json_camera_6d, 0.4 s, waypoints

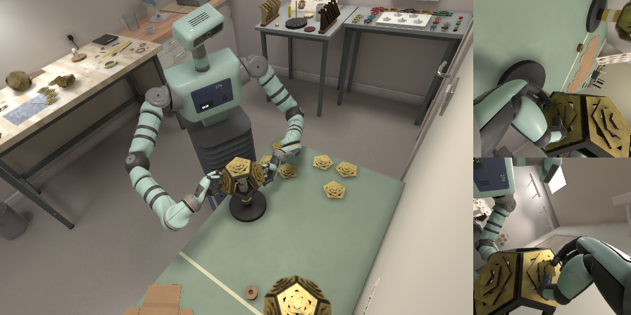R -45 84 909, 83 -9 56, 12 -94 -32, 8, tips 15 24 90, 15 52 90, 5 37 56. L 83 72 989, -81 16 -57, 5 -94 -33, 7, tips 15 -25 89, 15 -52 91, 5 -37 55. Base. Camera 927, -16 -67 -73
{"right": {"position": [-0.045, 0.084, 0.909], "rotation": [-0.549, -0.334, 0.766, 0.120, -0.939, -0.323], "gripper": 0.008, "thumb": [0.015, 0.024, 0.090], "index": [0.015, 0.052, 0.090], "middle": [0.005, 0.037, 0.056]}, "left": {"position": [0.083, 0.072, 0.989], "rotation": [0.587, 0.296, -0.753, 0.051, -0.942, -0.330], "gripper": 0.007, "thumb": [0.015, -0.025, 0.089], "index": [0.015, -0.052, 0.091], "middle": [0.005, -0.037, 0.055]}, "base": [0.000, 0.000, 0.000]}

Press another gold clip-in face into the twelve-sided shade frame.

{"right": {"position": [-0.044, 0.073, 0.923], "rotation": [-0.369, -0.440, 0.819, 0.217, -0.897, -0.385], "gripper": 0.000, "thumb": [0.015, 0.031, 0.088], "index": [0.016, 0.046, 0.089], "middle": [0.005, 0.038, 0.053]}, "left": {"position": [0.081, 0.082, 0.976], "rotation": [0.410, 0.410, -0.815, 0.154, -0.912, -0.381], "gripper": 0.000, "thumb": [0.015, -0.031, 0.088], "index": [0.016, -0.045, 0.089], "middle": [0.005, -0.038, 0.053]}, "base": [0.000, 0.000, 0.000]}
